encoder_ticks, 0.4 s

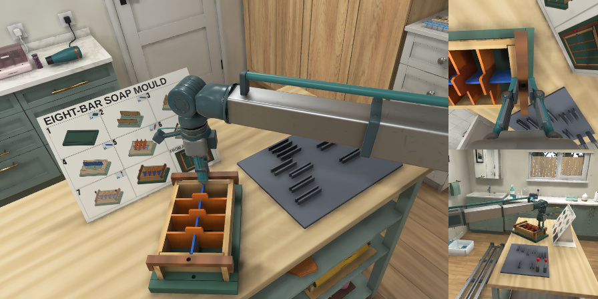R joints 55 92 240 238 0 -92 -19, 594 -764 95, 0 0 -100, -58 -81 0, 17. Torso joints 618. Base. Camera 810 -191 657, -35 -70 -63, -85 52 -10
2668,3097,240,238,2049,1001,1831,17,618,0,0,2048

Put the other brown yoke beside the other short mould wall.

2668,3095,240,238,2049,1003,1831,29,618,0,0,2048
